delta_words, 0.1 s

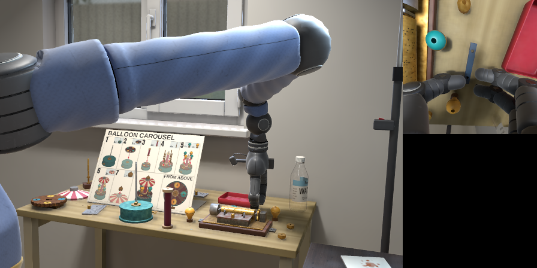R 179 411 1390, 2 100 10, 22 -10 97, 14, tips 0 -19 159, 15 17 161, -15 17 160. Camera 446, 0 14 99, 100 -2 0

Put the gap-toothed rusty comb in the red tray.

R up 20 tipnear 1 ccw 16 close 1t500499500i500499500m500499500
